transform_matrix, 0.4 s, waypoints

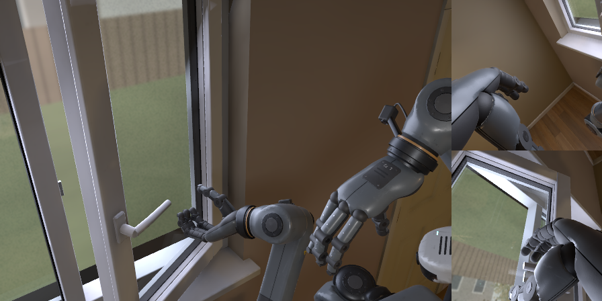R 407 -407 1734, 34 -90 26, 41 -10 -91, 48, tips 17 14 124, 26 78 125, 6 79 124, -16 80 121. L 298 -52 1871, 0 0 -100, -100 0 0, 96, tips 17 13 122, 29 -106 124, 6 -107 125, -18 -107 121. Camera 661 294 2280, -37 -79 -49, -91 42 0
right matrix: -0.846 0.406 0.345 0.407 -0.418 -0.104 -0.903 -0.407 -0.331 -0.908 0.257 1.734; gripper: 0.048; thumb: 0.017 0.014 0.124; index: 0.026 0.078 0.125; middle: 0.006 0.079 0.124; ring: -0.016 0.080 0.121
left matrix: 0.000 -1.000 0.000 0.298 -1.000 0.000 0.000 -0.052 0.000 0.000 -1.000 1.871; gripper: 0.096; thumb: 0.017 0.013 0.122; index: 0.029 -0.106 0.124; middle: 0.006 -0.107 0.125; ring: -0.018 -0.107 0.121

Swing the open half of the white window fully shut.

right matrix: -0.880 0.186 0.437 0.462 -0.472 -0.244 -0.847 -0.402 -0.051 -0.952 0.303 1.699; thumb: 0.017 0.015 0.124; index: 0.027 0.077 0.125; middle: 0.006 0.078 0.124; ring: -0.016 0.078 0.121
left matrix: 0.000 -1.000 0.000 0.299 -1.000 0.000 0.000 -0.053 0.000 0.000 -1.000 1.871
